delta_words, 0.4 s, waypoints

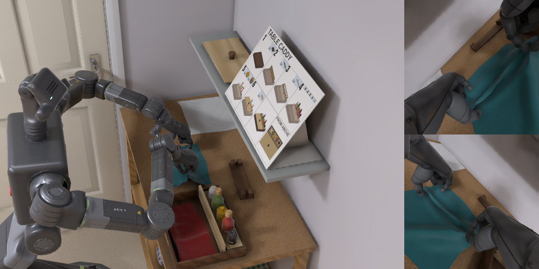R -37 1413 1464, -2 100 3, 86 0 51, 0, tips 16 39 123, 17 53 123, 7 45 63, -10 43 56, -22 42 51. L -58 1444 1632, 1 100 -3, -100 1 -5, 31, tips 15 -15 124, 15 -79 125, 6 -44 74, -10 -41 63, -22 -39 59. Base. Camera 1468, 1 64 77, 100 -2 0

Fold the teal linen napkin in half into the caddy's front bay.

R open 1t500508497i501493497m500500500r500500500l501499501 L left 4 near 1 tipright 1 open 1t500500500i500500500m500500500r500501502l500500500
